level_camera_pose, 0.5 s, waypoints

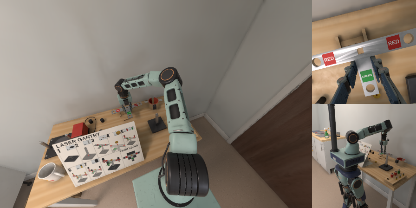R -242 678 594, -6 99 11, 91 1 41, 37. Base. Camera 785, 0 71 70, 100 0 0
R439669398494599511591501541037 B500500500

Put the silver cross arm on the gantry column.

R478648381494599510591501540000
